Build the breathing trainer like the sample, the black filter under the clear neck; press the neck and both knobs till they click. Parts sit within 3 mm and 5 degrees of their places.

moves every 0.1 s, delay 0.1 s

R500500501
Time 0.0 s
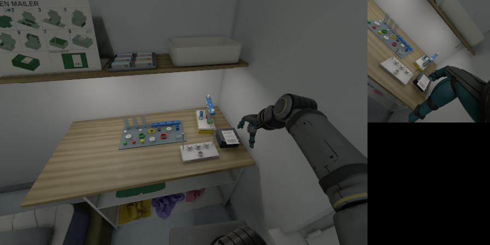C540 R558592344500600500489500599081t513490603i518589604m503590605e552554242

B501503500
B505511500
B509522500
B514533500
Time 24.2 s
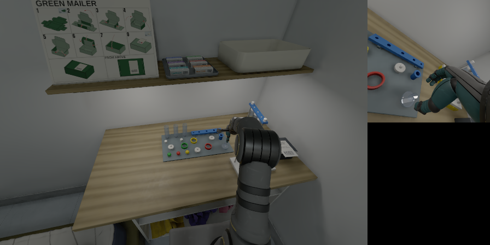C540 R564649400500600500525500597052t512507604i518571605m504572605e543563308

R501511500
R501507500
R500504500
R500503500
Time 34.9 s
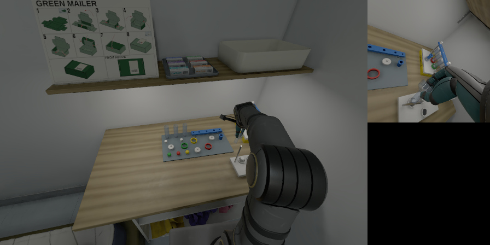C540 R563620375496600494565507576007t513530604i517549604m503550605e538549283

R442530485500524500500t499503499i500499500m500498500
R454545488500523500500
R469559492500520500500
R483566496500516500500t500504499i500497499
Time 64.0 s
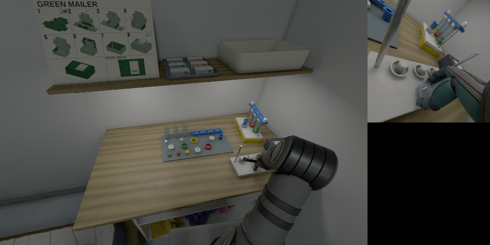C540 R598667367501600501556499583033t513515604i518560605m503560605e560560300

hold
R499507500t503531490i499481494m500490497
R499503500t502522495i500487497m500493499
R499501500t500508499i500495499m500497500
R500501500t500499500i500501500m501500500
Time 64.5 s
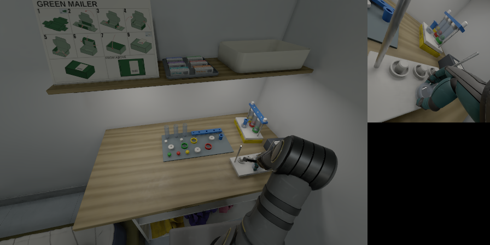C540 R598666367501600501556499583034t513514604i518560605m503561605e560560300

Rt500499500m501501500
Rt500499500i500501500m501502500
Rt500498500i500502500m500502500
R500499500t500495500i500505500m500506500
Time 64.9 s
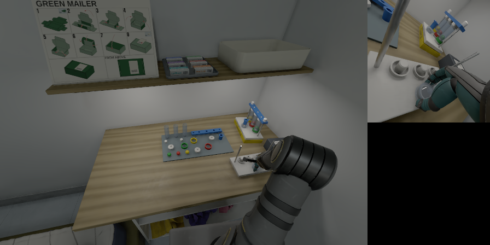C540 R597666363500600500556500583039t513512604i518562605m504563605e559559296

R500490501t500493500i499511500m500509500
R500479501t500499500i500504500m500504500
R500462500t500497500i500506500m500506500
R500448500i500503500m500503500
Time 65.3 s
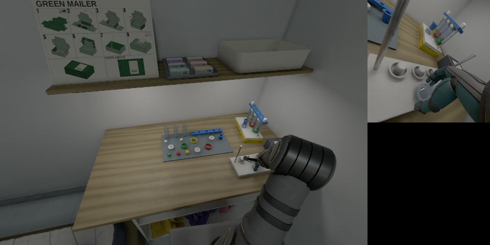C540 R597661363500600500556500583050t513508605i518570605m503570605e556557295

R500436500500499500500
R498429501500496500500
R493427504500491500500
R485432509500486500500
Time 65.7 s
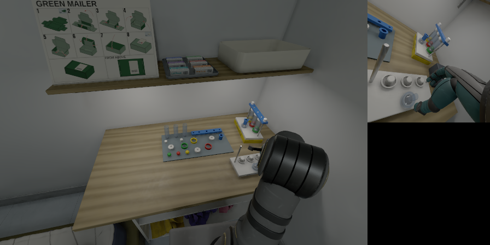C540 R597642363500600501554499584055t513506605i518573605m503573605e547552290

R470448519500481500500
R455468528499478500500
R445489535499476500500
R440503538500475500500
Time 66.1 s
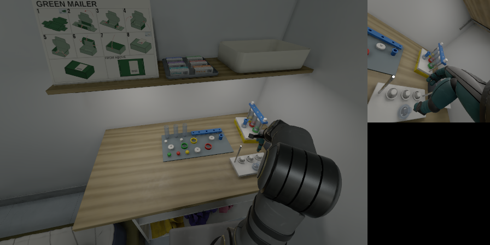C540 R585626371501600500533499594055t513506605i518573605m503573605e542549283

R440512538500475501500
R441515537500475501500
R443515537500475501500
R443515536500475500500
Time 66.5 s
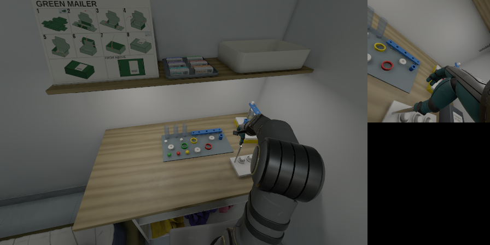C540 R566630382500600500506500600055t513506605i518573605m503573605e542551289

R444515536501474500500
R444515535501474500500
R444515535501475501500
R443515536500475501500
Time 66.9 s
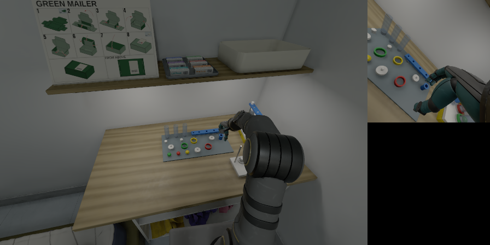C540 R548635393501600500477500597055t513506605i518573605m503573605e542556299

R442516537500475501500
R441518537500475500500
R442523536501475500500
R445531534501476500500
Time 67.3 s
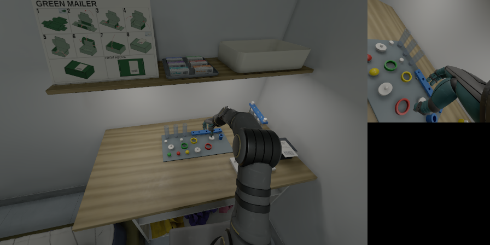C540 R532640404500600500454500589055t513506605i518573605m503573605e542562308

R455542528501478500500
R466550522500480501500
R480548513500484501500e498542526
R490541507500488501500
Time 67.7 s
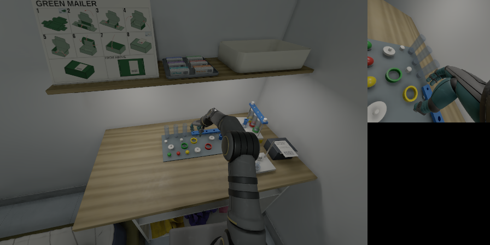C540 R517655413500600500432500574055t513506605i518573605m503573605e540580323

R496528503
R499519501501497500500
R500512500
R501508500
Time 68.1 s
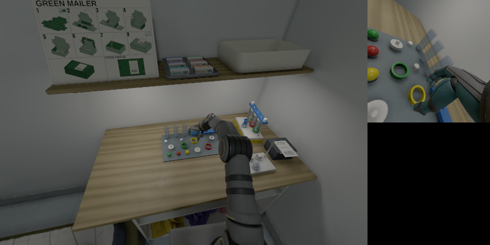C540 R516662414500600500428500570055t513506605i518573605m503573605e540585325

hold
R501503500
hold
hold
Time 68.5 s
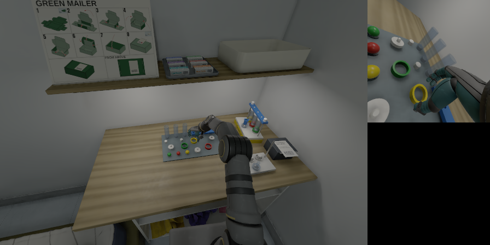C540 R516664414500600501428500570055t513506605i518573605m503573605e540586326

hold
R500502498
R500505497499500500500
R500507497
R500508498t500503500i500497500m500497500
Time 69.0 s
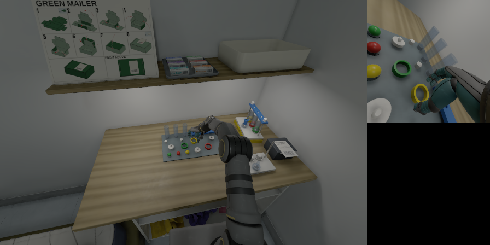C540 R516665413500600500428500570055t513506605i518573605m503573605e540586326

R501508499t500505500i500495500m500495500
R501509499t500505500i500495500m500495500
R501507499t500505500i500495500m500495500
R500505500t500504500i500495500m500495500
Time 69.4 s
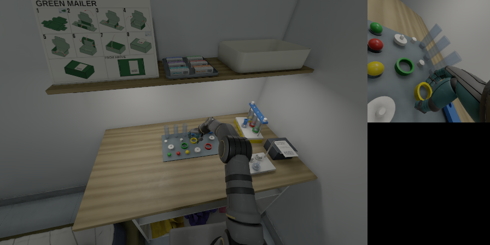C540 R516668413500600500428500570046t513510605i518568605m503568605e540587326

Rt500504500i500495500m500495500
Rt500504500i500495500m500495500
Rt500499500i500499500m500500501
Rt500505500i500498500m500499500
Rt501511498i500495499m500497499
Rt501515497i500492498m500496498
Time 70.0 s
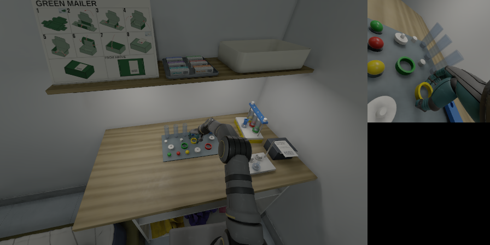C540 R516669413500600500428500570038t513513605i518563605m503564606e540588327

R503495498500501500500
R508487495500504500500t500514498i499490499m500494499
R518478489500508500500i499490499
R531471482500513500500
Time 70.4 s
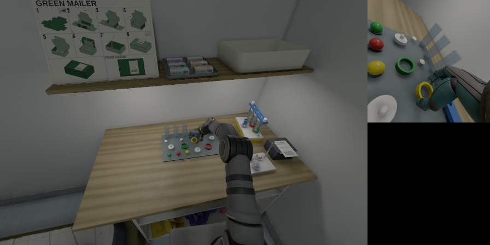C540 R517667412500600500430500571037t513514604i518563605m503564605e541586326

R542467475500518500500
R548464471500522500500
R550464470500523500500
R549465470500524500500
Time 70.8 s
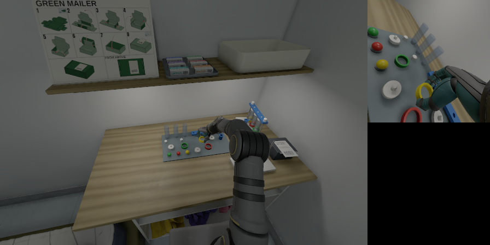C540 R531655404500600500448500585036t513514604i518562605m503563605e545569315

R548466471500524500500
R546467472499525500500
R545467472499525500500
R545468473499525500500
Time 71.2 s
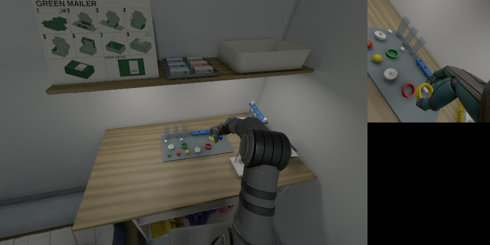C540 R546644395500600500473500596036t513514604i518562605m503563605e544559303

R545468473500524500500
R546468473500524500500
R546467473500524500500
R547467472500525499500
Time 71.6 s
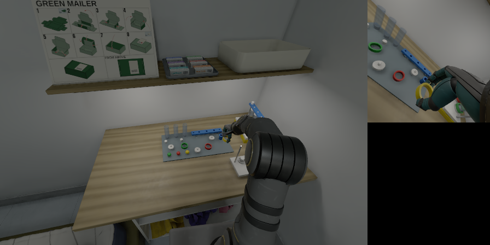C540 R559635387500600501496499600036t513514604i518562605m503563605e543554295

R549473471499525500500
R551485469499525500500
R546507473499523500500
R534533480500522499500
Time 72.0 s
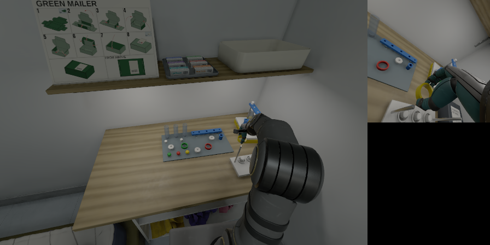C540 R575628378499600500523500597036t513514604i518562605m503563605e541550287

R520553489500517499500
R509563495
R503560499500505500500
R501549499
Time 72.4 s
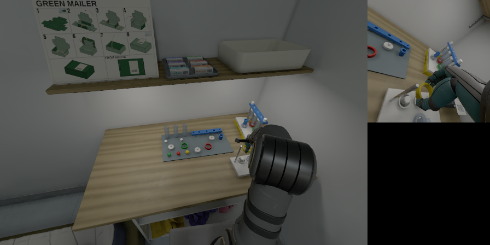C540 R582646374500600500540500591036t513514604i518562605m503563605e543553293

R500536500
R500523500
R500515500
R500509500
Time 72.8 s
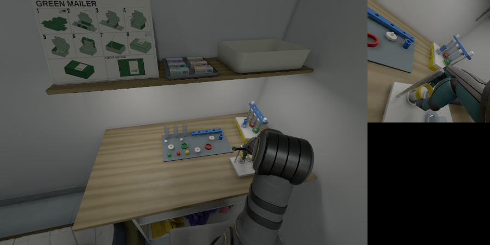C540 R582655374500600500541500591036t513514604i518562605m503563605e547555296

R500506500
R500504501
hold
hold
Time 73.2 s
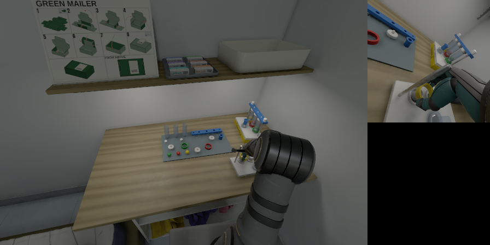C540 R582657374500600500541500591036t513514604i518562605m503563605e549556297

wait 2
R500502501
R500504501
R499506502
R499507502
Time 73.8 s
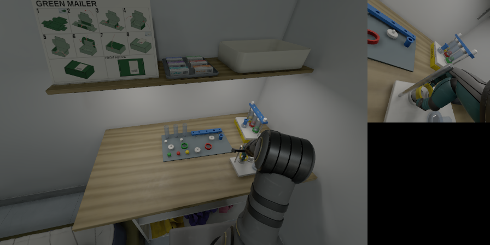C540 R581658374500600500541500591036t513514604i518562605m503563605e549556298

R499508502
R500508501
R500510501
R500512500
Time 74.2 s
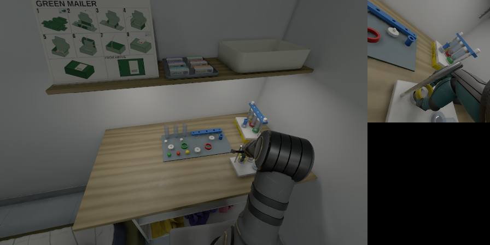C540 R581660374500600500541500591036t513514604i518562605m503563605e550558299

R500511500
R500508500
R500505500
hold
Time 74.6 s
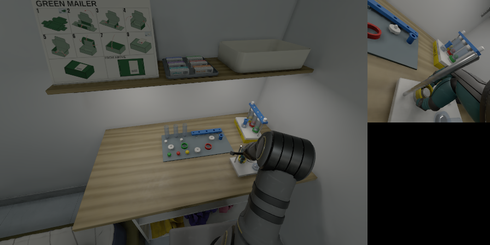C540 R581663374500600501541499591036t513514604i518562605m503563605e553559300

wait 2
R500501500t500507499i500496499m501497499
R500500500t500499500i500499500m500499500
Ri500501500m500501500
Rt500499500i500502500m500502500
Rt500499500i500503500m500503500
R500499501t500498500i500503500m500503500
R500490501t500493500i500508500m500507500
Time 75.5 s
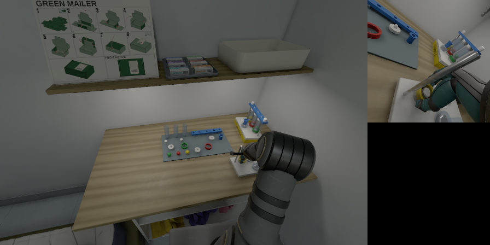C540 R581664374500600500541500591042t512511605i518565605m503566605e553559300

R500480501t500499500i500504500m500502500
R500463500t500496500i500506500m500505500
R500450500
R500438500500498500500
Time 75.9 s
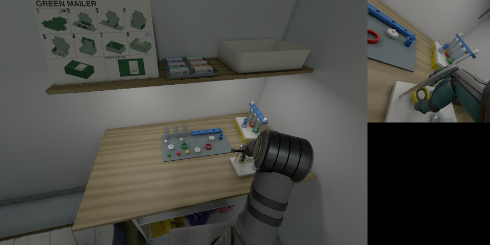C540 R581657374500600500541500591051t512507605i518571605m503571605e549557299

R498432501500497500500
R491432506500494500500
R481439512500492500500
R466461522499490500500
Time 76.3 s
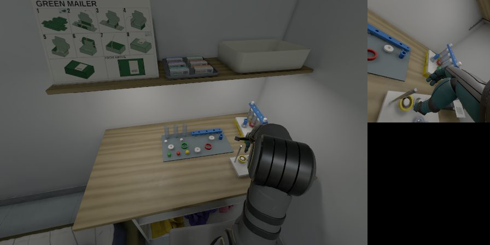C540 R579633376500600501536499593055t512506605i518573605m503573605e540551288

R453485530499489500500
R445507535500488500500
R442520537500487500500
R443526537500487500500
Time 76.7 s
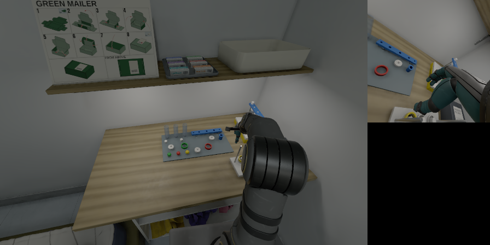C540 R565630384500600500526500597055t512506605i518573605m503573605e538551290

R444530536500487500500
R446536534500487500500
R452543531501488500500
R461550525501489500500
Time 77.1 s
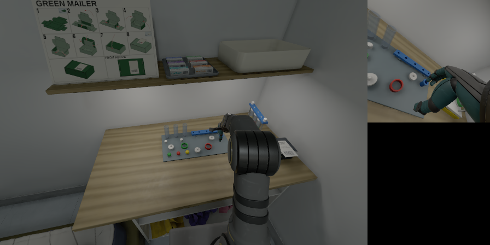C540 R548640395501600500511500599055t512506605i518573605m503573605e535556300

R472554518501490501500
R484549510500492501500
R492540505500494501500
R497528502
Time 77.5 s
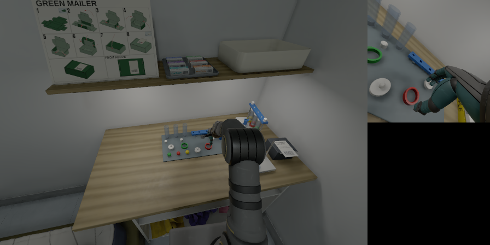C540 R538658401500600500500500600055t512506605i518573605m503573605e536565312

R499519501
R500511500
R501507500
R501504500
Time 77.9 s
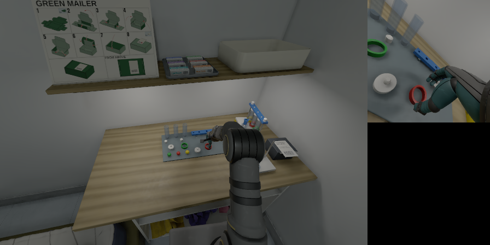C540 R538663401500600500498500600055t512506605i518573605m503573605e538567314

R501503500
R500502500
hold
hold
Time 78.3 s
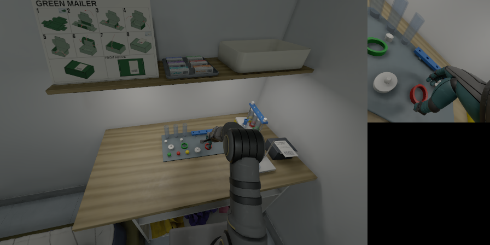C540 R538664402500600500499500600055t512506605i518573605m503573605e538568314

hold
R500505499
R499509499t500503500i500498500m500497500
R499512499t500505500i500495500m500495500
R500512499t500505500
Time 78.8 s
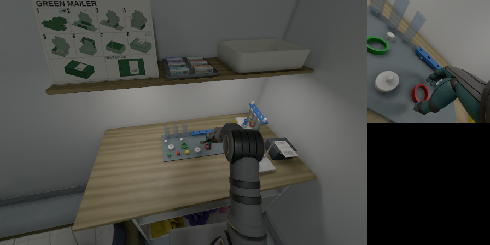C540 R538666401500600500499500600052t512507605i518572605m503571605e538569315

Rt500505500i500495500m500495500
R501505500t500504500i500495500m500495500
R500502500t500504500i500495500m500495500
Rt500504500i500495500m500495500
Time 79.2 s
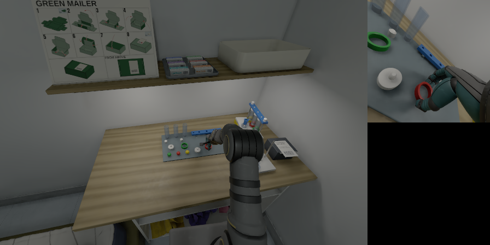C540 R538668401500600500499500600040t513512605i518565606m503565605e539570316

Rt500501500i500499500m500499500
Rt501506499i500497499m500499499
Rt501512498i500494499m501497499
Rt501514498i500492499m501496499
R500494500
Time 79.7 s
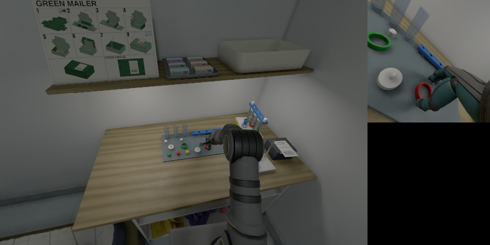C540 R538668401500600500499500600038t513514604i518564605m503564605e539570316

R500483500t501514498i499490498m500494499
R501467500
R501451500500501500500
R505440498500504500500e481476474
